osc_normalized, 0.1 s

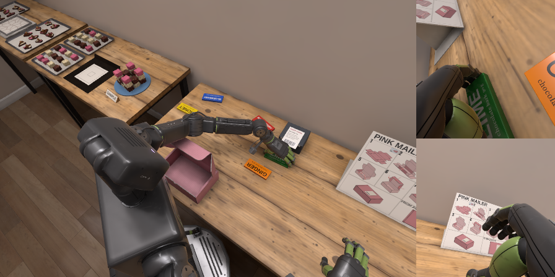R 468 -297 1097, 46 45 -76, 81 14 57, 64, tips 16 7 125, 21 86 125, 4 86 125, -13 86 122, -27 89 109. L 622 161 810, 16 9 -98, -55 84 -1, 96, tips 15 22 117, 22 -115 119, 4 -115 120, -13 -114 118, -28 -105 102. Base. Camera 138 -318 1842, 17 58 -80, 92 -38 -8

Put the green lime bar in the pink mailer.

[0.000, 0.000, 0.000, 0.000, 0.000, 0.000, -0.33, 0.000, 0.000, 0.000, 0.000, 0.000, 0.000, 0.000, 0.000, 0.000, 0.000, 0.000, 0.000, 0.000, 0.000, 0.000, 0.002, 0.001, 0.095, 0.000, 0.000, 0.000, -1.00, 0.000, 0.000, 0.000, 0.000, 0.000, 0.000, 0.000, 0.000, 0.000, 0.000, 0.000, 0.000, 0.000, 0.000, 0.000, 0.000, 0.000, 0.000]
